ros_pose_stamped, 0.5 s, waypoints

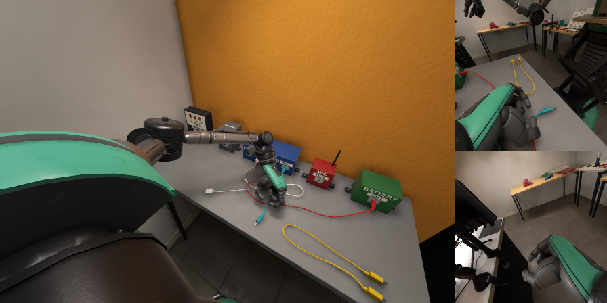R 611 -402 240, 77 -13 -63, -28 -95 -15, 10, tips 15 29 124, 15 65 125, 7 44 74, -10 40 66, -21 39 60. L 402 202 41, -50 -1 -87, -2 100 0, 11, tips 17 -29 107, 18 -65 108, 7 -44 74, -10 -40 66, -22 -39 59. Base. Head 43 38. Camera 85 60 552, 55 54 -64, 69 -73 -3
right_pose: {position: {x: 0.6107, y: -0.4015, z: 0.2398}, orientation: {x: -0.887, y: 0.161, z: -0.432, w: 0.004}}
right_gripper: {position: 0.0099}
right_thumb: {thumb_x: 0.0154, thumb_y: 0.0293, thumb_z: 0.1240}
right_index: {index_x: 0.0155, index_y: 0.0645, index_z: 0.1254}
right_middle: {middle_x: 0.0067, middle_y: 0.0437, middle_z: 0.0740}
right_ring: {ring_x: -0.0098, ring_y: 0.0403, ring_z: 0.0659}
right_little: {little_x: -0.0215, little_y: 0.0390, little_z: 0.0596}
left_pose: {position: {x: 0.4023, y: 0.2016, z: 0.0413}, orientation: {x: 0.009, y: -0.967, z: 0.002, w: 0.256}}
left_gripper: {position: 0.0105}
left_thumb: {thumb_x: 0.0174, thumb_y: -0.0288, thumb_z: 0.1067}
left_index: {index_x: 0.0177, index_y: -0.0647, index_z: 0.1078}
left_middle: {middle_x: 0.0067, middle_y: -0.0439, middle_z: 0.0737}
left_ring: {ring_x: -0.0099, ring_y: -0.0405, ring_z: 0.0659}
left_little: {little_x: -0.0216, little_y: -0.0390, little_z: 0.0595}
base: {forward: 0.0000, left: 0.0000, turn_left: 0.000}
head: {pan: 0.756, tilt: 0.655}

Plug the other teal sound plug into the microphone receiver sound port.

right_pose: {position: {x: 0.6108, y: -0.4018, z: 0.2396}, orientation: {x: -0.887, y: 0.162, z: -0.432, w: 0.004}}
right_gripper: {position: 0.0103}
right_thumb: {thumb_x: 0.0155, thumb_y: 0.0294, thumb_z: 0.1241}
right_index: {index_x: 0.0153, index_y: 0.0639, index_z: 0.1254}
right_middle: {middle_x: 0.0066, middle_y: 0.0439, middle_z: 0.0736}
right_ring: {ring_x: -0.0099, ring_y: 0.0404, ring_z: 0.0657}
right_little: {little_x: -0.0214, little_y: 0.0391, little_z: 0.0595}
left_pose: {position: {x: 0.3595, y: 0.1917, z: 0.0094}, orientation: {x: -0.006, y: -0.966, z: 0.000, w: 0.259}}
left_gripper: {position: 0.0108}
left_thumb: {thumb_x: 0.0175, thumb_y: -0.0285, thumb_z: 0.1069}
left_index: {index_x: 0.0177, index_y: -0.0645, index_z: 0.1079}
left_middle: {middle_x: 0.0066, middle_y: -0.0440, middle_z: 0.0734}
left_ring: {ring_x: -0.0099, ring_y: -0.0405, ring_z: 0.0660}
left_little: {little_x: -0.0213, little_y: -0.0394, little_z: 0.0586}
base: {forward: 0.0000, left: 0.0001, turn_left: 0.000}
